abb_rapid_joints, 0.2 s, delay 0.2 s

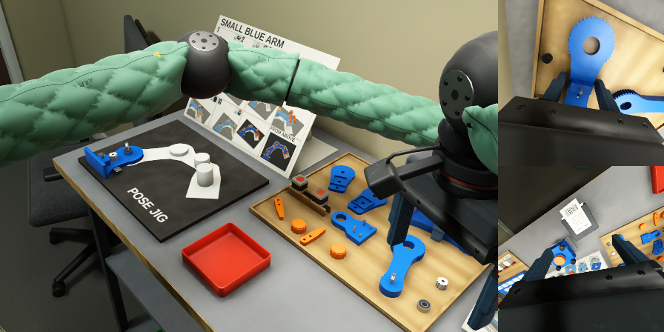R joints 112 71 -86 132 -69 103 -98, 526 -332 299, 0 0 -100, 32 95 0, 110. L joints 95 -3 -110 55 106 -76 150, 926 -205 22, 0 0 -100, -100 -9 0, 56. Torso joints 608. Base. Camera 160 -435 663, 56 59 -58, 73 -68 1
T_ROB_R: MoveAbsJ [111.7,71.0,-86.3,131.6,-68.8,103.1,-98.3], vmax, fine, tool0;
T_ROB_R: g_MoveTo 110.0;
T_ROB_L: MoveAbsJ [95.3,-2.7,-109.8,55.4,105.6,-76.0,150.4], vmax, fine, tool0;
T_ROB_L: g_MoveTo 55.5;
Set_torso [607.8];
Set_base [0.0,0.0,0.0];

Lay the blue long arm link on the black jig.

T_ROB_L: MoveAbsJ [95.2,-2.8,-109.8,55.1,105.7,-76.2,150.2], vmax, fine, tool0;
T_ROB_L: g_MoveTo 15.5;
